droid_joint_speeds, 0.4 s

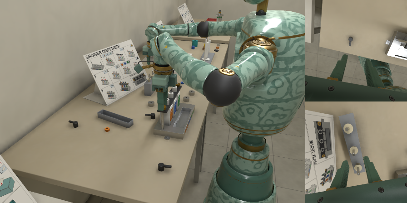R joints 81 38 -76 60 -135 106 78, 591 -330 157, 1 1 -100, -100 1 -1, 34. L joints 99 78 -85 128 136 -118 -89, 350 338 270, 0 0 -100, 1 -100 0, 39. Torso joints 378. Base. Camera 124 1206 730, 26 -86 -45, -96 -29 0

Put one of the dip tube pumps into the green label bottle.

[0.00, -0.06, 0.00, -0.17, 0.01, -0.04, -0.09, 0.69, 0.00, 0.00, 0.00, 0.00, 0.00, 0.00, 0.00, 0.64, 0.000, 0.000, 0.000, 0.000]
